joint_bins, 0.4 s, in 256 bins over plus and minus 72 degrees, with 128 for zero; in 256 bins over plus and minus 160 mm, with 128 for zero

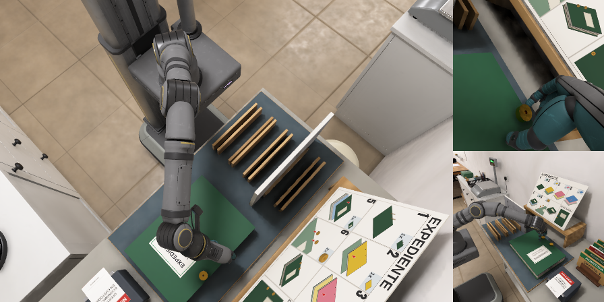R joints 31 54 -22 53 56 64 -80, 560 -308 910, 0 0 -100, 95 31 0, 30, tips 13 10 104, 13 68 105, 5 37 62. Torso joints 496. Base. Camera 570 -296 1833, -21 21 -95, 72 70 0

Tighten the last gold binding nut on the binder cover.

128 131 128 123 128 129 131 61 128 134 128 128 122 128 128 128 128 128 128 128 128
